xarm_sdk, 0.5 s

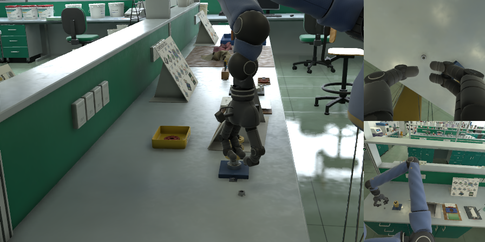R 601 131 99, -1 0 -100, 37 -93 0, 22, tips 0 -23 158, 15 21 160, -15 22 160. Camera 897 1280 590, -11 -95 -30, -99 12 -3
arm.set_servo_cartesian([601.2, 131.0, 98.7, -179.9, 0.3, 21.4])
arm.set_gripper_position(126)
arm.move_thumb(0.0, -23.5, 157.9)
arm.move_index(15.2, 20.8, 159.6)
arm.move_middle(-15.2, 22.2, 159.8)

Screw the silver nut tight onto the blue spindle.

arm.set_servo_cartesian([602.6, 136.4, 45.3, -179.7, -0.2, 21.4])
arm.set_gripper_position(127)
arm.move_thumb(0.0, -23.4, 158.7)
arm.move_index(15.2, 21.8, 159.6)
arm.move_middle(-15.2, 21.7, 160.0)
